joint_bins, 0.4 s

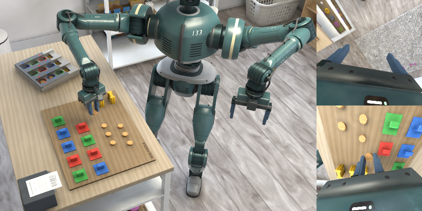R joints 111 64 -120 111 -86 76 -16, 420 -311 938, 1 0 -100, 86 -50 1, 23. L joints -33 129 36 100 121 -81 30, 441 327 1086, 0 0 -100, 0 100 0, 110. Torso joints 392. Base. Camera 1539 248 2092, -72 -18 -67, -26 97 2

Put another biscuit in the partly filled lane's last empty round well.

140 201 128 157 108 155 93 46 128 128 128 128 128 128 128 255 128 128 128 128
